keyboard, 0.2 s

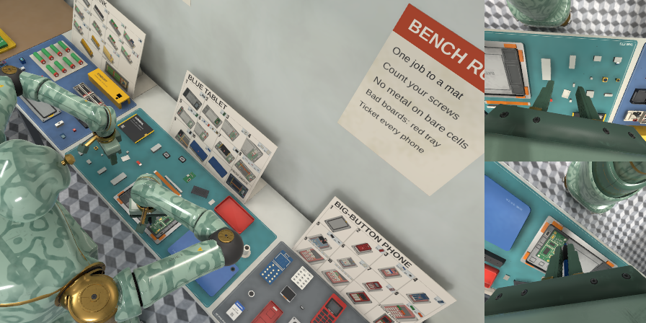R -117 1212 519, 0 100 1, -99 0 -11, 11. L -278 1197 740, 0 100 0, -59 0 81, 43. Base. Camera 1282, 13 84 53, 99 -15 0

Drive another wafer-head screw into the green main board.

R> d1 s1 e24 x11
